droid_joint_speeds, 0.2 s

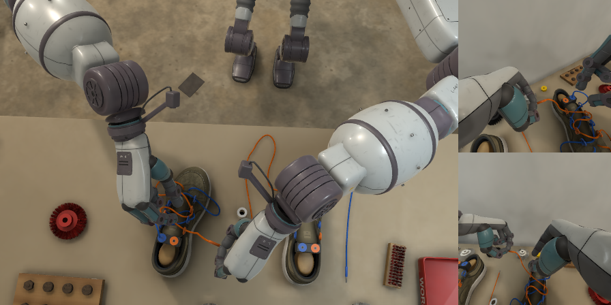R joints 144 51 -91 102 -112 51 -102, 891 -131 237, 25 48 -84, 97 -14 21, 3, tips 21 41 153, 24 75 155, 9 54 92. L joints 132 28 -77 78 78 -62 50, 948 -22 186, -3 -39 -92, -99 16 -4, 0, tips 24 -49 133, 28 -65 135, 9 -56 78. Torso joints 241. Base. Camera 980 5 1023, -27 -6 -96, -16 99 -1

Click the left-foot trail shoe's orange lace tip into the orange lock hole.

[-0.02, -0.14, 0.07, 0.01, -0.09, 0.08, 0.31, 0.97, 0.000, 0.000, 0.000, 0.000, 0.000, 0.000, 0.000, 0.000, 0.000, -0.28, 0.23, 0.30, 0.27, 0.37, 0.12, 0.49, 1.00, 0.000, 0.000, 0.000, 0.000, 0.000, 0.000, 0.000, 0.000, 0.000, 0.000, 0.000, 0.000, 0.00]
